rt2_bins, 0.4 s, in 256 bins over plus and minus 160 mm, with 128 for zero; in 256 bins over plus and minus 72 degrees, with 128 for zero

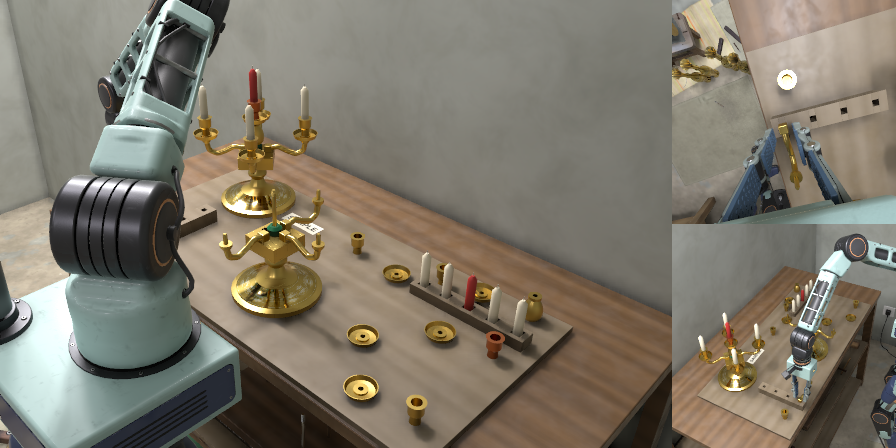R 325 511 880, 0 6 -100, 100 1 0, 31. Base. Camera -275 -616 1613, 62 60 -51, 70 -71 1

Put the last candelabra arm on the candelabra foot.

0 128 128 120 128 128 128 197 128 128 128
